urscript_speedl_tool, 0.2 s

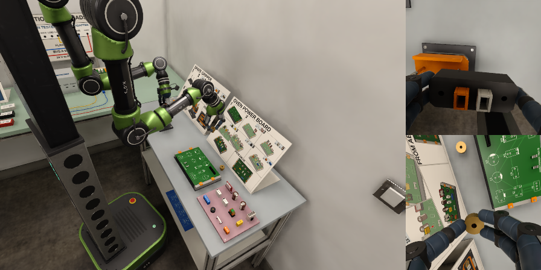R 98 662 849, 0 100 0, -95 0 -31, 15, tips 0 -17 145, 12 15 146, -12 14 146. L -164 689 1038, -1 100 0, 46 1 -89, 95, tips 0 56 146, 12 -56 147, -12 -56 147. Base. Camera 847, 4 64 76, 100 -7 0

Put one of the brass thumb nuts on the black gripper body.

speedl(in_tool([0.000, 0.000, 0.000, 0.00, 0.00, 0.00]), a=5) # right
rq_move(254) # right
set_thumb([0.000, 0.000, 0.000]) # right
set_index([0.000, 0.000, 0.000]) # right
set_middle([0.000, 0.000, 0.000]) # right
speedl(in_tool([0.000, -0.003, 0.000, 0.00, 0.00, 0.00]), a=5) # left
rq_move(94) # left
set_thumb([0.000, 0.000, 0.000]) # left
set_index([0.000, 0.000, 0.000]) # left
set_middle([0.000, 0.000, 0.000]) # left
set_base([0.045, 0.156, 0.10])
